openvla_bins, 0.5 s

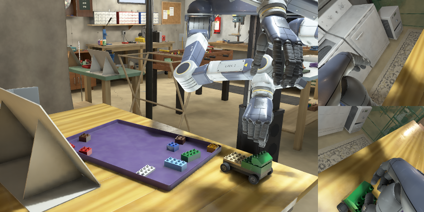R 299 113 898, 4 97 24, -44 23 -87, 9, tips 17 30 106, 18 64 108, 6 43 74, -10 40 66, -22 39 59. L 245 -70 720, -17 95 25, -19 -28 94, 96, tips 15 12 123, 21 -106 124, 4 -106 125, -13 -107 122, -28 -104 102. Base. Camera 1426, 1 -96 -27

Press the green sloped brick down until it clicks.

128 128 127 122 187 137 24 128 128 128 128 128 128 128 128 128 128 128 128 128 128 128 128 128 128 128 128 128 255 128 128 128 128 128 128 128 128 128 128 128 128 128 128 128 128 128 128
